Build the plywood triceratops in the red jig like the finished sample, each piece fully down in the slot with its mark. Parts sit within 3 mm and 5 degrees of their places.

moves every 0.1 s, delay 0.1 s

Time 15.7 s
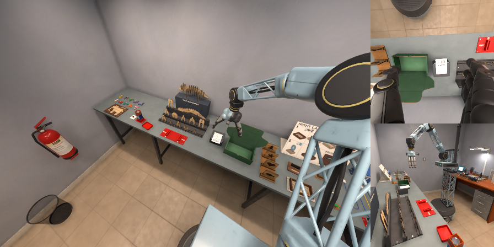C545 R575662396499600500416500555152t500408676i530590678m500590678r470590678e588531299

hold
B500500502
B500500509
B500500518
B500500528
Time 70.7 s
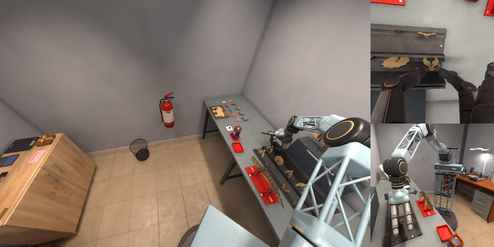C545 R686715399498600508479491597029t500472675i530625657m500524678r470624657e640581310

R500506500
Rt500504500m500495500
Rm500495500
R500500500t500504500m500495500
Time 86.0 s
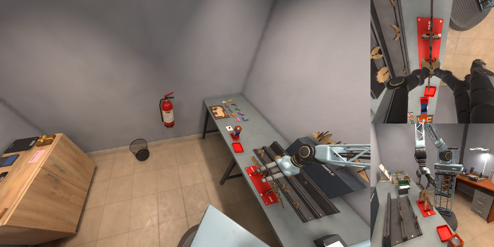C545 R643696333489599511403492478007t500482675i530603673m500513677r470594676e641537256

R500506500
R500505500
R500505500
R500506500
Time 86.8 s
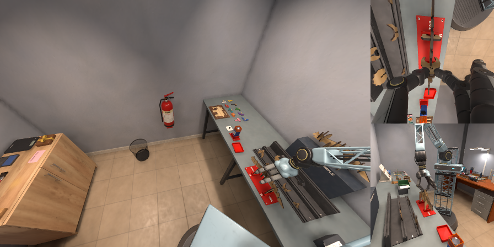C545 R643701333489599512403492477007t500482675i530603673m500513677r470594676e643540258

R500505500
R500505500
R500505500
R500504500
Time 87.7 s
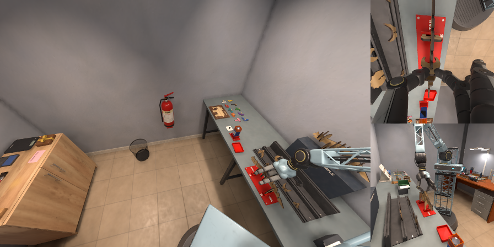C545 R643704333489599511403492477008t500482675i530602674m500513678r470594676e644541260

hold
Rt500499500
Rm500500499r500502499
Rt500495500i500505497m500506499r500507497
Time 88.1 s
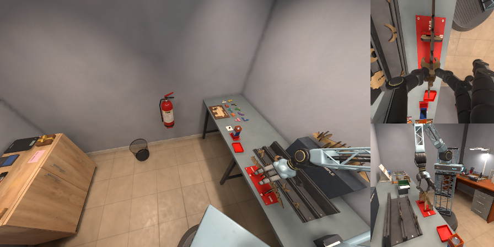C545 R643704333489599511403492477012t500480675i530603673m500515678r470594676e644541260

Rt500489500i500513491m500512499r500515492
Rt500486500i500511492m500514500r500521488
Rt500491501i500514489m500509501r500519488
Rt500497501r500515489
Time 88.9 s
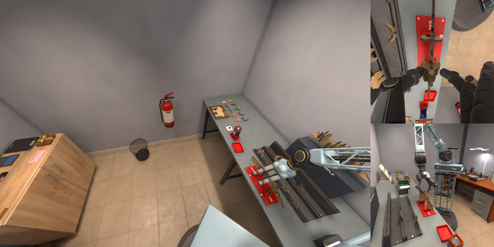C545 R643704333489599511403492477037t500469676i530621661m500529678r470623658e644541260

R502475505499511500500i500502498r500501499
R504474512498519501500i500501499
R510482525498525501500i500501499
R515492536498528502500i500503497
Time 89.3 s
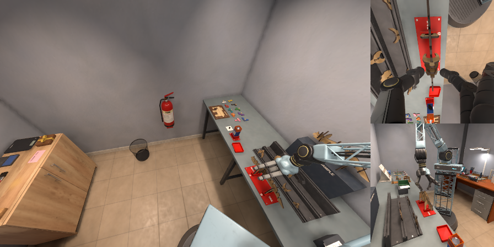C545 R644695336491599511401492492037t500469676i530623659m500529678r470624657e639536258

R516502542498529502500
R517507542498529501500
R516510541498529500500
R516511541498529500500
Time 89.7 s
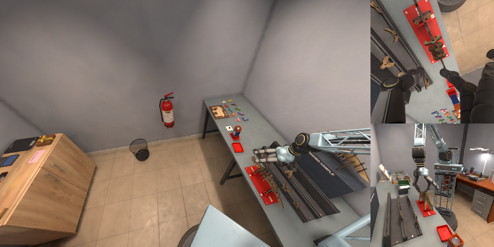C545 R650695351492599511406489532037t500469676i530623659m500529678r470624657e636539270

R516513541498528501500
R516514540498528501500
R516514539499529500500
R516515539499529500500
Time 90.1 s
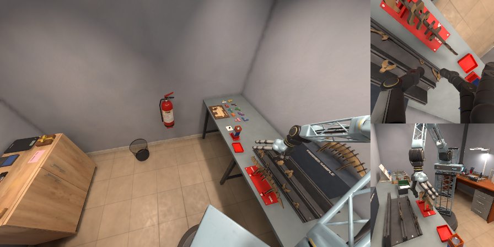C545 R658700370495599510431489571037t500469676i530623659m500529678r470624657e633549290

R516516539498529500500
R515518538498528501500
R512518532499525500500
R510518524499520500500
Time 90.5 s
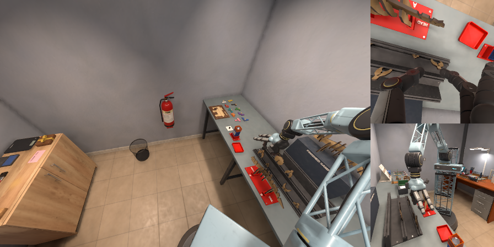C545 R663706384497600508461491592037t500469676i530623659m500529678r470624657e631558302

R506516514500512499500
R504514507
R501507502
R500502500500500500500
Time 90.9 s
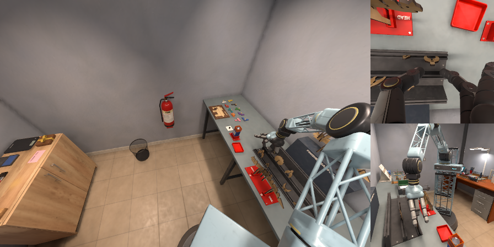C545 R666713391498600507479492598037t500469676i530623659m500529678r470624657e630565309

R500500500
hold
hold
hold
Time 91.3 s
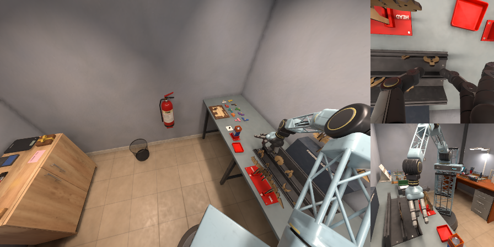C545 R666714391498600507480493598037t500469676i530623659m500529678r470624657e630566310

R497507500501499500500t500504500i500502498m500497500
R494515501t500506500m500495500
R494518500501499500500m500495500
R496514500t500506500m500495500
R498510499t500506500m500495500
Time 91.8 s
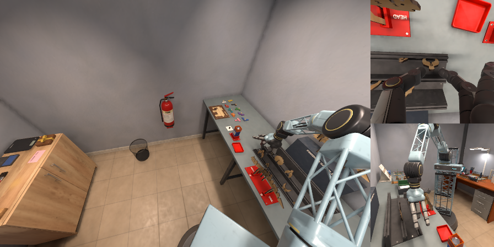C545 R665718391498600508478492597029t500473676i530622660m500525678r470624657e630568311

R499507500t500506500m500495500
Rt500506500m500495500
Rt500506500m500495500
Rt500505500m500495500
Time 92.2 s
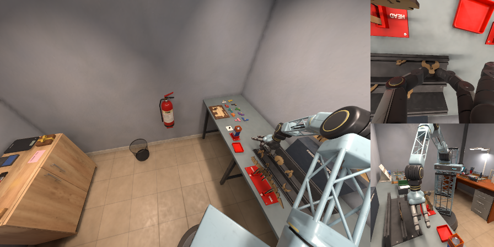C545 R664722391498600509478491597017t500480676i530622660m500520678r470624657e631570312

Rt500506500m500495500
Rt500505498m500492497r500499501
Rt500514493i500499500m500477489r500495504
Rt500523488i500496503m500464480r500493506
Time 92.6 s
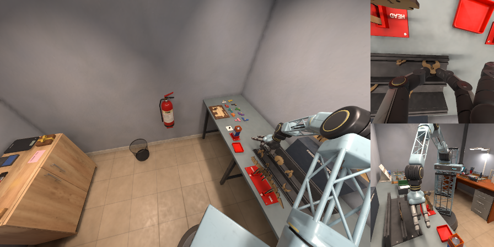C545 R664721391498600509478491597010t500484676i530622660m500517678r470624657e631570312

Rt500526486i500493506m500461477r500492506
Ri500494504r500492506
Ri500495503r500492506
Ri500496503r500492505
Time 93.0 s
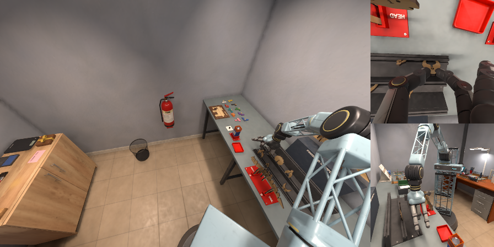C545 R664721391498600509478491597007t500485675i530613667m500515677r470616664e631570312

Ri500492505r500492505
R500498499r500492505
R500491499i500497502r500492505
R500482500500499500500i500497501r500492504
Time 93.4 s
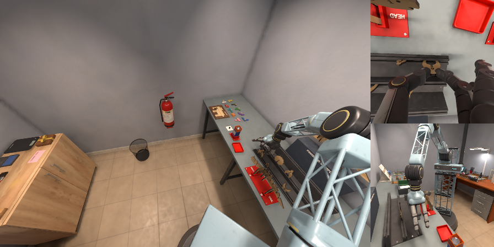C545 R664721391498600509478491597007t500485675i530604672m500516677r470605671e631569311

R500470499500492500500r500491504
R499462496500485500500
R497455488500478500500i500496502r500496502
R494455478500475500500i500494503
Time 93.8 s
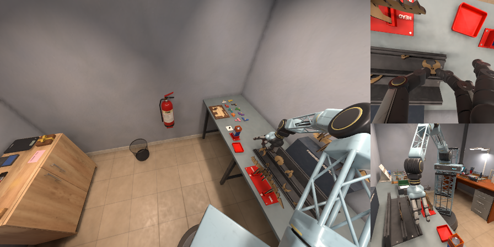C545 R664710390498600509468491594007t500485675i530602673m500516677r470597675e630563307

R491458469500474501500
R489463463500474501500
R488467459500473501500
R486470457499473501500
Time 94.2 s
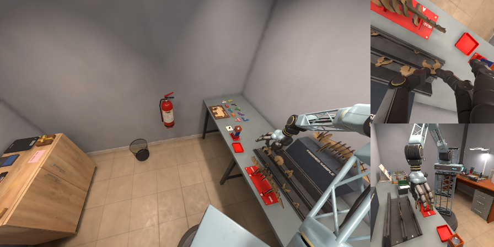C545 R661693379495600508437490577007t500485675i530596676m500516677r470595676e631549292

R486473455499474501500
R486476453499474501500
R486478452500474501500
R485479452500473501500
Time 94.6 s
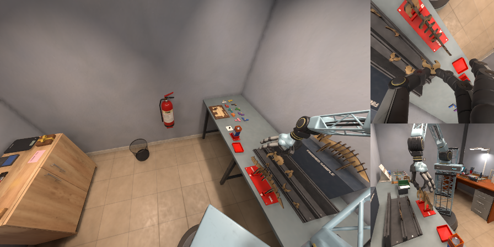C545 R655682361493600506413491548007t500485675i530596676m500516677r470595676e631537275

R485482451499473501500
R485486451499473501500
R485495451499474501500
R486506454499475501500
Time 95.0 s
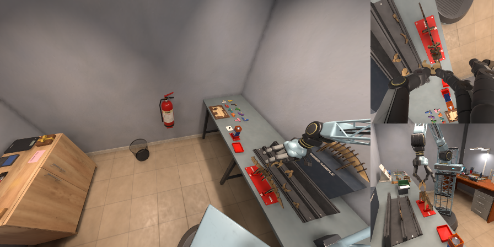C545 R649674342491600503401491512007t500485675i530596676m500516677r470595676e627528259

R490527469499478501500
R495543486500483501500
R499547497500491500500
R500538500
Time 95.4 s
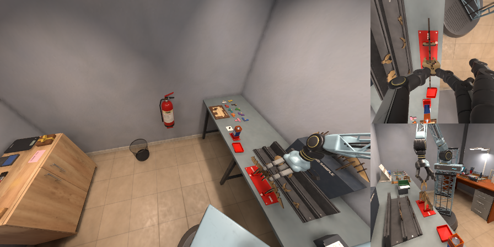C545 R645686328490599500403490480007t500485675i530596676m500516677r470595676e634531256

R499526499
R499517499
R500509500500500500500
hold
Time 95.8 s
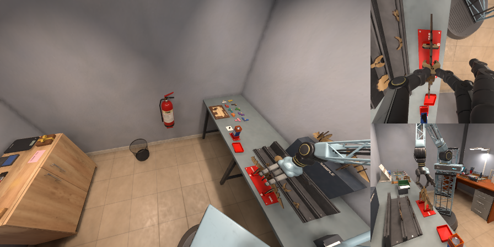C545 R645696328490600500403491479007t500485675i530596676m500516677r470595676e637535260

hold
hold
hold
hold
R500502500
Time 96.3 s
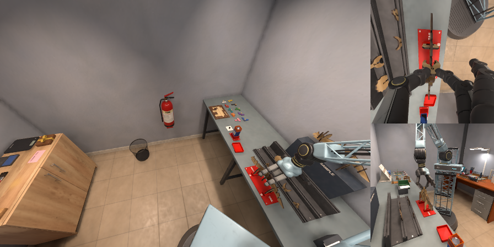C545 R645696328490600500403491479007t500485675i530596676m500516677r470595676e637535260

R500504500499500500500
R500506500
R500506500
R500506500
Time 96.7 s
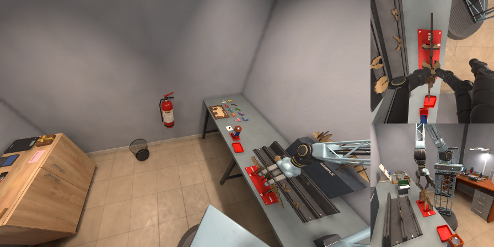C545 R645698328490600499403490479007t500485675i530596676m500516677r470595676e638536261

R500506500
R500506500
R500505500
R500505500
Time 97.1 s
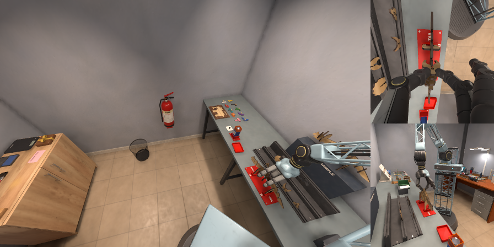C545 R645701328490600499403490479007t500485675i530596676m500516677r470595676e639538263

R500505500
R500506500
R500506499
R500506499
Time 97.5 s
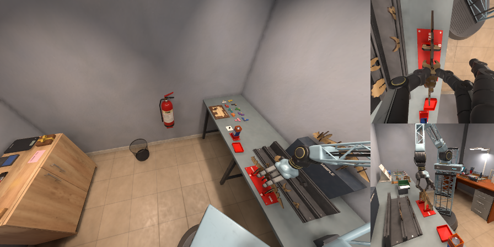C545 R645703328490600499403490479007t500485675i530596676m500516677r470595676e640539264

R500505500
R500503500
hold
R500500500
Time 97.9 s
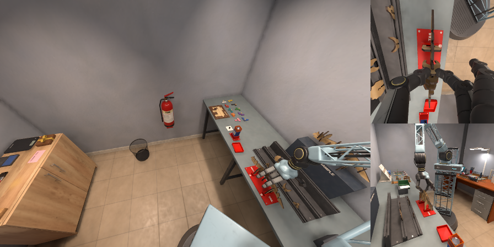C545 R645705328490600499403490479007t500485675i530596676m500516677r470595676e641540265

hold
Rt500519491i500499500m500469484
Rt500506498m500489496
R500500500499500500500t500499500i500501500m500500501
Ri500501500m500501500
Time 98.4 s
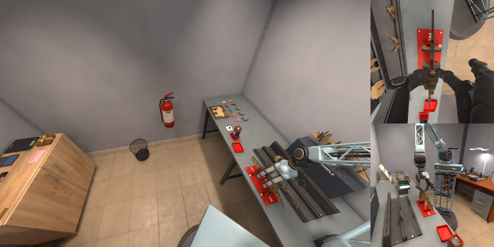C545 R645705328490600499403490479009t500484676i530595676m500517678r470595676e641540265

Rt500499500
Rm500500499
Rt500497499m500502499
Rt500492500i500509495m500506500r500510495
Rt500486500i500516490m500511500r500516491
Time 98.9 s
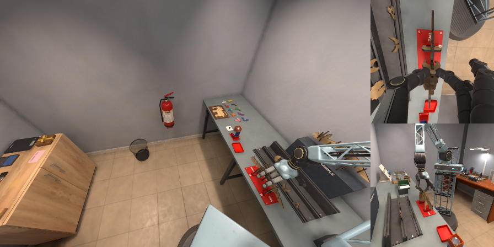C545 R645705328490600498403490479013t500482676i530596676m500518678r470595676e641540266

Ri500517490r500517491
Rt500493500i500518488m500505500r500515490
Ri500513490r500513491
Ri500509492r500511491
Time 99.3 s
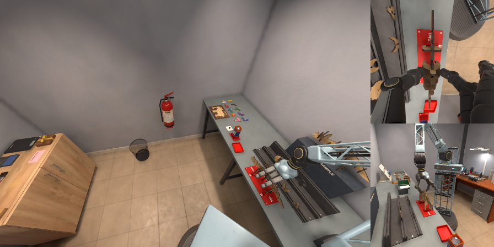C545 R645705328490600498403490479035t500470676i530615665m500528678r470613666e641540266

R500499500r500508494
R500491500500501500500i500504497
R500482500500503500500
R503475501501511499500
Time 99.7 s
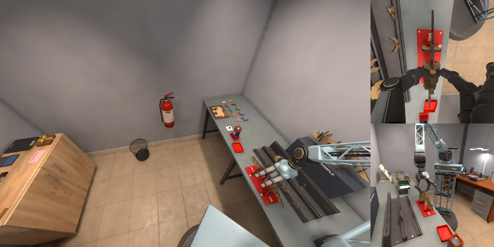C545 R645703328490600498403490480035t500470676i530625657m500528678r470625657e639538264

R509473503502519499500
R521478507502525499500
R531486511502527498500
R538496513502529498500
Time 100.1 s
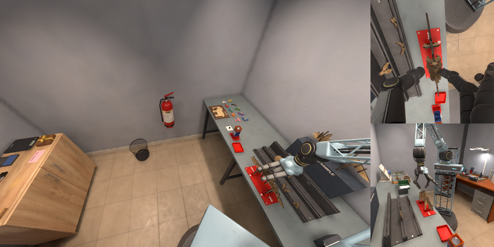C545 R649694330492600502400492502035t500470676i530625657m500528678r470625657e635533261

R538501514502529498500
R538505514502529498500
R538507514502528498500
R538509514502528498500
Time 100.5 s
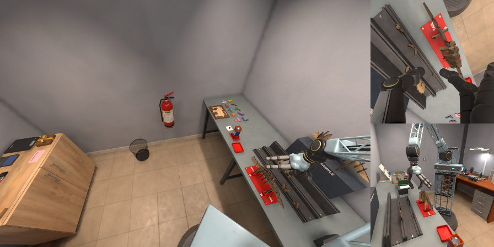C545 R665693336496600507409493542035t500470676i530625657m500528678r470625657e635535264

R537510514502529498500
R536512513502529497500
R536513514502528497500
R534517513502528497500
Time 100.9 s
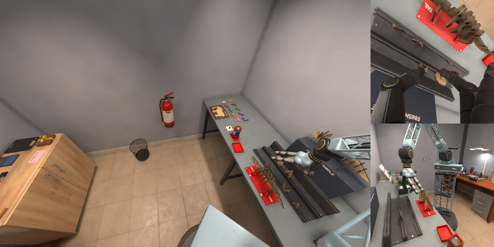C545 R680697341501599510434493575035t500470676i530625657m500528678r470624657e638541272

R532520512502528497500
R524522509502525497500
R516521507502520498500
R508519503501511498500
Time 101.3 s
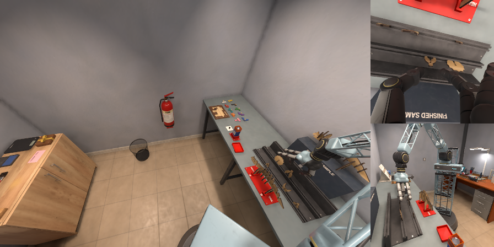C545 R693705346508599510467493594035t500470676i530625657m500528678r470624657e639548282

R504516501500504499500
R500509500500501499500
hold
hold
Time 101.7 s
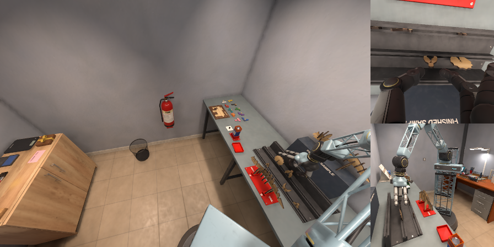C545 R695712347510599510478492597035t500470676i530625657m500528678r470624657e640553287

hold
hold
R500507500t500501500m500499500
R500514500501500500500t500504500m500495500
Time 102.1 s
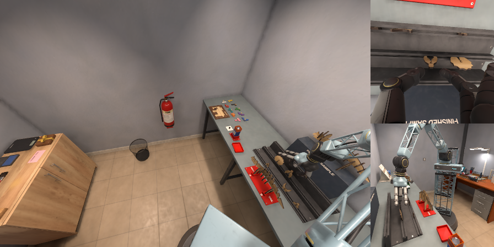C545 R695712347510599510478492597035t500470676i530625657m500528678r470624657e639552287

R500517500
R501513500t500504500m500495500
R500509500t500504500m500495500
R499506500t500504500m500495500
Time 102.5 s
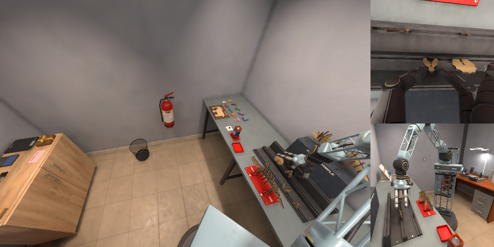C545 R695717347510599511478492597027t500473675i530625657m500524678r470624657e641556289

R500503500t500504500m500495500
Rt500504500m500495500
Rt500504500m500495500
Rt500504500m500495500
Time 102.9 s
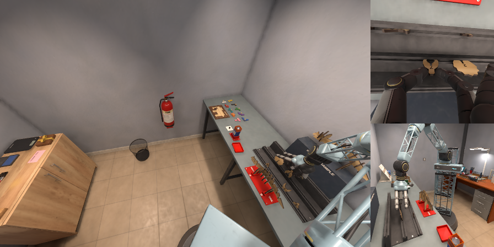C545 R695719347510599511478492597016t500478675i530625657m500517678r470624657e642557289

Rt500504500m500495500
Rt500499500m500499500
Rt500508497i500498502m500486494r500498501
Rt500518492i500495505m500472485r500495504
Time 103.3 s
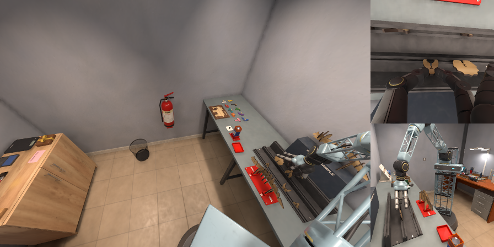C545 R695719347510599511478492597012t500480676i530625657m500515678r470624657e642557289

Rt500526487i500491508m500462477r500492506
Ri500491507r500492506
Rt500525488i500492506r500492506
Ri500492506r500492505
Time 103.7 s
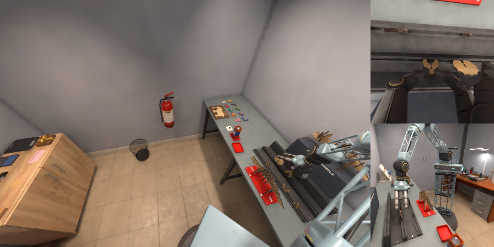C545 R695719347510599511478492597007t500482674i530616665m500512677r470616664e642557289

R500498500i500492505r500492505
R500491500i500492505r500492505
R499481499500498501500r500492505
R498469499500492500500i500494504r500492505
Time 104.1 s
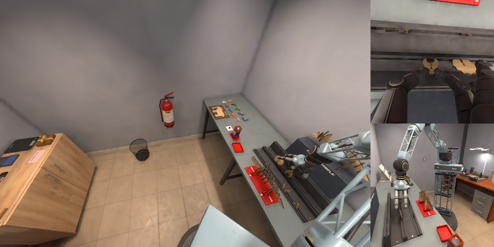C545 R695715347510599511477491597007t500482674i530606671m500512677r470605671e641555287

R496461497500484500500i500494503r500492504
R491454495500478500500r500492504
R485451491500475500500
R477453488500473500500i500497501r500496502
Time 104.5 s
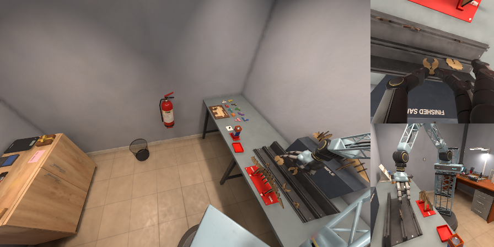C545 R693700346508599513455492589007t500482674i530600674m500512677r470597675e640547279

R470457485500473500500i500496502
R464463482499473501500
R460468481499473501500
R457473479500473501500
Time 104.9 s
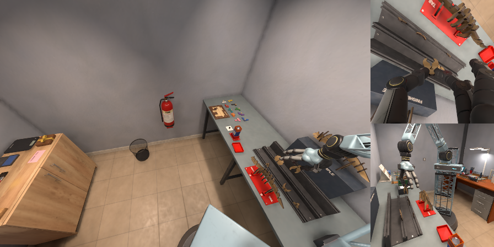C545 R680683339503599515425492566007t500482674i530596676m500512677r470595676e634534263

R455477478500473501500
R453482477500473501500
R452488477499473500500
R452499477499473500500
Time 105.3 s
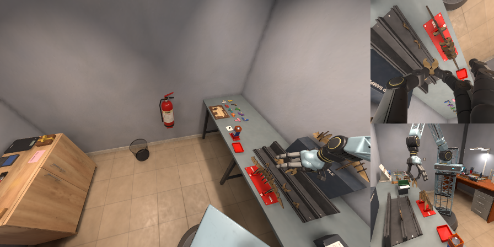C545 R662674330498599516406493533007t500482674i530596676m500512677r470595676e626524249

R455511479500473501500
R469531485500473501500
R484545491499474501500
R494547497499479501500
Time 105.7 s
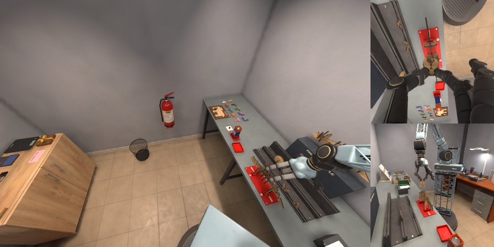C545 R647681323494599514400494495007t500482674i530596676m500512677r470595676e625522244

R498539500500486500500
R499527499500493500500
R499518500500497500500
hold
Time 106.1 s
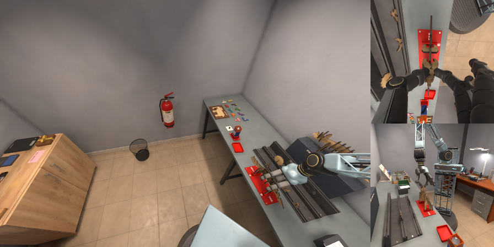C545 R645696322490599512403493477007t500482674i530596676m500512677r470595676e638532249

R500502500
hold
hold
hold
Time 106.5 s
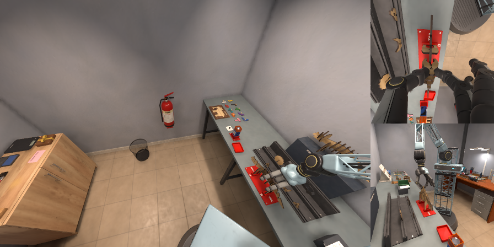C545 R645697322491599512403494477007t500482674i530596676m500512677r470595676e639533251

R500501499
R500503499
R501505500500501501500
R501505500
